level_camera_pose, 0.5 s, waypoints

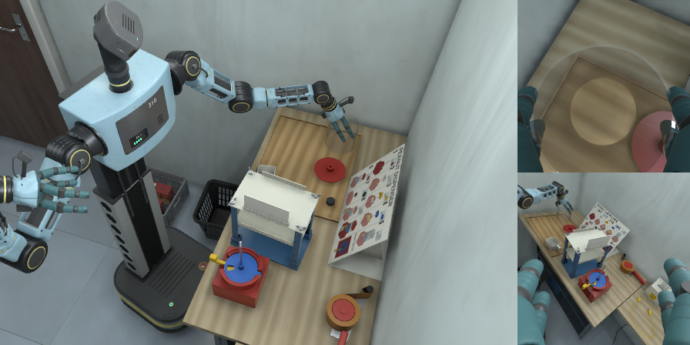R -405 857 631, 85 41 33, 48 -33 -82, 112, tips 19 -66 131, 19 66 131, -19 66 131, -19 -66 131. L 369 1333 1317, 52 85 7, 14 0 -99, 112, tips 19 68 130, 19 -70 129, -19 -69 129, -19 68 130. Base. Camera 1480, 1 78 62, 100 -2 0
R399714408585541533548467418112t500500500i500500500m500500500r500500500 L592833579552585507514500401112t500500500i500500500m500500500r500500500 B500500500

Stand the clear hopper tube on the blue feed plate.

L578801556553585502505500400107t499486504i500524507m500522506r500481506
